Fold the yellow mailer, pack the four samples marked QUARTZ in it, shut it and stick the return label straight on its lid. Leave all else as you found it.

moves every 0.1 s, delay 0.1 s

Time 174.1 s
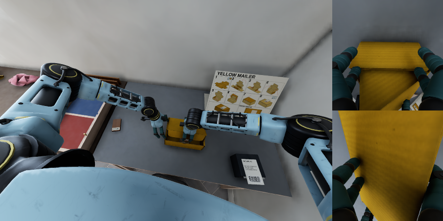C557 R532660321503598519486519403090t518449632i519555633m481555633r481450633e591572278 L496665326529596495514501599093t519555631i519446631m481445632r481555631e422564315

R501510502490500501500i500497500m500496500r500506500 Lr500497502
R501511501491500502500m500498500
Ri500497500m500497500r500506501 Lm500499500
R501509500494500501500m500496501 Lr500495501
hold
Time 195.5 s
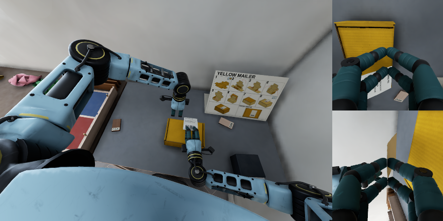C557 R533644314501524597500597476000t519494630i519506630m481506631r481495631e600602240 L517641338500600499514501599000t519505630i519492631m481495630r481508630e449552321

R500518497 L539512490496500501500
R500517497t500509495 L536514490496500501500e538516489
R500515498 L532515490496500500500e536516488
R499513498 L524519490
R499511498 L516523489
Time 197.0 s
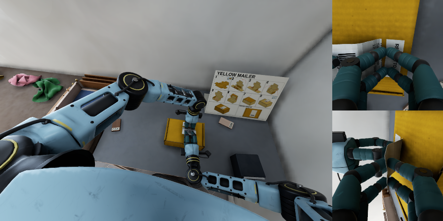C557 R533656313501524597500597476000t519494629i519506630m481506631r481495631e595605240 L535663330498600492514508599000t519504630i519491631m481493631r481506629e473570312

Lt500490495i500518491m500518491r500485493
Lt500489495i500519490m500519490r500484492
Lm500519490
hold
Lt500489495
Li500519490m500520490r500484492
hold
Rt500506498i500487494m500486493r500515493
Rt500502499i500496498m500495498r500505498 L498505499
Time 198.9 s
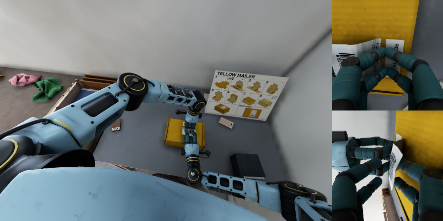C557 R533656314501524597500597476019t519483631i519519631m481517631r481483631e596605241 L535663331499600492515508599000t519503629i519492630m481495630r481505629e473571313

R498502494
R498502491t500499500i500503500
R498502491
R499502490i500503500
R499501492i500501500
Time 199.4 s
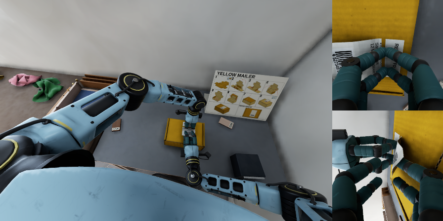C557 R532656311501524597500597476022t519483631i519520631m481517631r481483631e596605240 L535663331499600492515508599000t519503629i519492630m481495630r481505629e473571313

Ri500498500
Ri500497499
R500500496i500496499
Ri500495499
R500500497i500494498 L498506499
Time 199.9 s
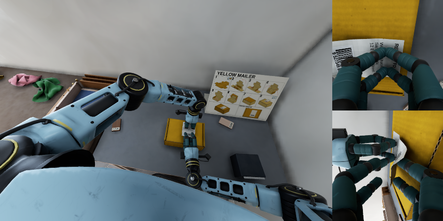C557 R532656309501524597500597476023t519482631i519522632m481517631r481483631e596605239 L535663330499600492515508599000t519503629i519492630m481495630r481505629e473571313

R500500497i500493498
R500500495
R500500493i500493498
R499500491
R499500492i500498499
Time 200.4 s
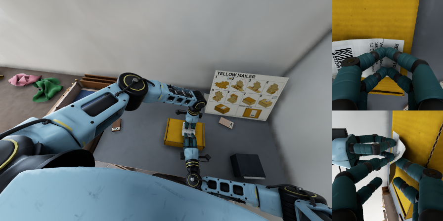C557 R532656308501524597500597476019t519482631i519518631m481517631r481483631e596606238 L535663330499600492515508599000t519502629i519492631m481495630r481505629e473571313

R499500496i500501500
Ri500502501
Ri500502501
hold
hold
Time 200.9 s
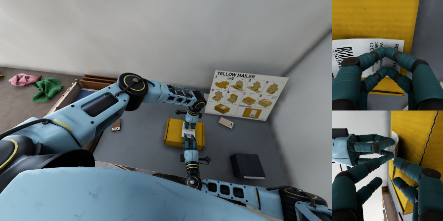C557 R532656307501524597500597476018t519482631i519517631m481517631r481483631e596606238 L535663331499600492515508599000t519502629i519492630m481495630r481505629e473571313

hold
hold
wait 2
R504495492
R509490484
R519487479500499500500
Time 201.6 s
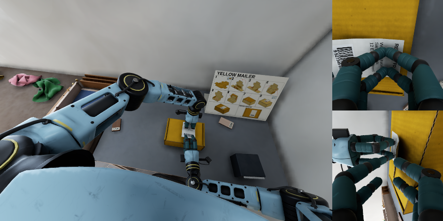C557 R532656305501524597500597476018t519482631i519517631m481517631r481483631e596606238 L535663331499600492515508599000t519502629i519492631m481495630r481505629e473571313

R528488480500497500500 L498506498
R539490483500495500500e536472486 L498505494502500500500
R546492486501494500500 L497505488503500500500
R550493487501494500500 L496505482504500500500
R548493487501494500500 L495505478504500500500e496492504
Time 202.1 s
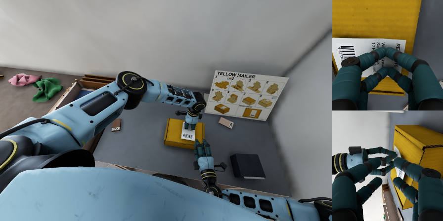C557 R547651298495524597501597476018t519482631i519517631m481517631r481483631e609596231 L535663329499600495515506599000t519503630i519492630m481495630r481506629e472570313

R534495490 L494504477504500500500
R517498495500498500500 L494505476503500500500
R504499499 L494505477502500500500r500482491
L494505477501500500500
L494504478
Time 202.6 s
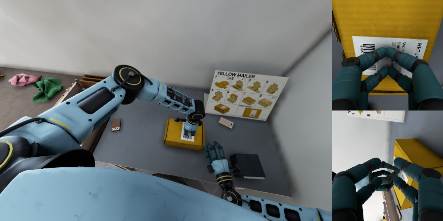C557 R558650295491524597502597476018t519482631i519517631m481517631r481483631e618586226 L534663321500600500514500599000t519503630i519493630m481496630r481506630e470566315

L494504477
L495504477
L495504478
L496504484
hold
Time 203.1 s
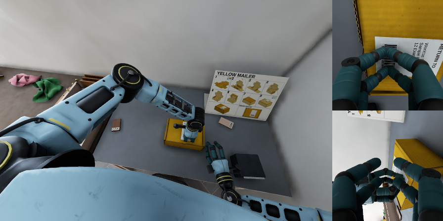C557 R558650295491524597502597476018t519482631i519517631m481517631r481483631e618586225 L532663312500600501514499599000t519503630i519493630m481496630r481507630e469565316

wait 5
R499499499
hold
hold
L494503502
R499500499 L491503507
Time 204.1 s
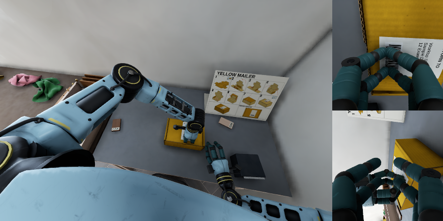C557 R558649295491524597502597476018t519482631i519517631m481517631r481483631e618586225 L532663311500600501514499599000t519503630i519493630m481496630r481507630e469565316

L491503514e494498502
L493503521m500518490e496500501
L497503525499500500500e500502499
L500503527
L502503528499500501500
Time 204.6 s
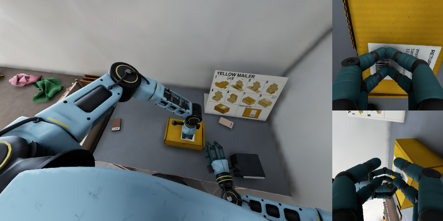C557 R558650295491524597502597476018t519482631i519517631m481517631r481483631e618587226 L531663318500600499515501599000t519503630i519492630m481496630r481506630e468565317

R499500500 L502503527
L502503527
L502503527500500500500
L502504528499499500500
L501503526
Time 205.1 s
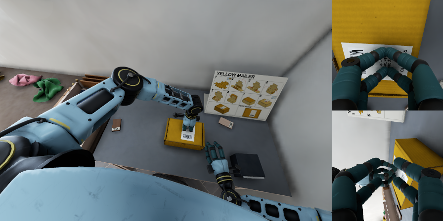C557 R558650295491524597502597476018t519482631i519517631m481517631r481483631e618587226 L532663329500600497515503599000t519502630i519492631m481495631r481505630e469568316

L499497519
L498490510
L497483503
L497479499
L497484498
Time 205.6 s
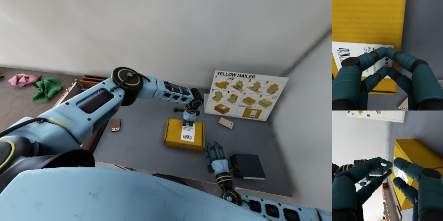C557 R557650295491524597502597476018t519482631i519517631m481517631r481483631e617586225 L532660334500600497514503599000t519503630i519492631m481495631r481505630e469568314

L498491498
hold
hold
Lt500492496i500515493m500515492r500487494
R500498499t500494500i500507500m500506500r500494500 L496498498t500496498i500510496m500509496r500493497
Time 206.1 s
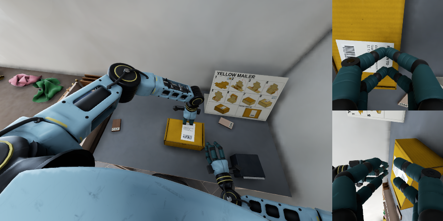C557 R557650295491524597502597476018t519482631i519517631m481517631r481483631e617587225 L532657334500600497514503599000t519503630i519492631m481495631r481505630e467565316

R508489497498499500500t500482500i500518500m500518500r500482500 L482487492501500500500t500507501i500499499m500498499r500504500e483483509
R518479496496498500500t500476500i500525500m500525500r500475500 L465474485t500525503i500479502m500477502r500524502e464468515
R525472495495497499500t500481500 L453464480502500500500t500535502i500465501m500463501r500537501
R525470495495497499500 L448461477t500531500i500467500m500465500r500534500
R517479496 L447461476501500500500t500520498r500521499
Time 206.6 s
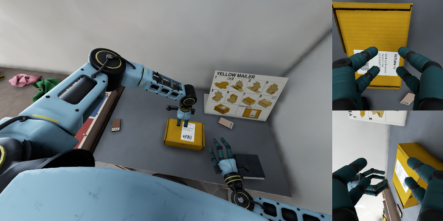C557 R564644293489529595503596472064t519459631i519540632m481540631r481460632e622579221 L521649329500600499514501599043t519530633i519471633m481472633r481530632e457557320

R509489498 L451463478501500500500
L465474484m500497499
R500499500 Li500499500r500501500
hold
L499499499t500499500i500501500m500501500r500499500
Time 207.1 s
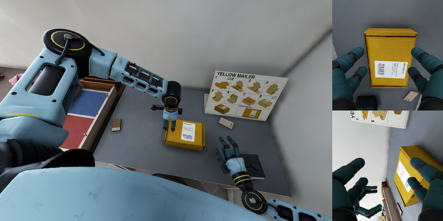C557 R568640293488530594504595470069t519457631i519543631m481543631r481457631e625571217 L506637323501600501514499599071t519544631i519456631m481457631r481543631e439545321

hold
hold
hold
L498499499
hold
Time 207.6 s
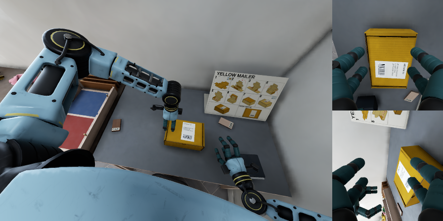C557 R567640293488530594504595470069t519457631i519543631m481543631r481457631e625571217 L506637322500600500514500599070t519543631i519457631m481457631r481543631e439545321

L498499499
hold
hold
hold
hold
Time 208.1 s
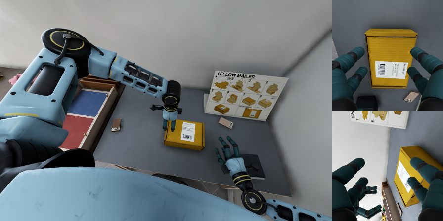C557 R567640293488530594504595470069t519457631i519543631m481543631r481457631e625571217 L506637322500600500514500599070t519543631i519457631m481457631r481543631e439545321

hold
hold
hold
hold
hold
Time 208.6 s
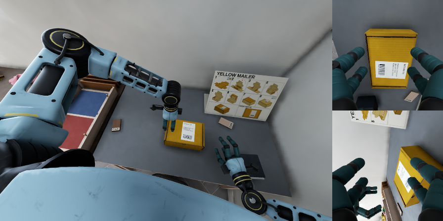C557 R567640293488530594504595470069t519457631i519543631m481543631r481457631e625571217 L506637322500600500514500599070t519543631i519457631m481457631r481543631e439545321

done
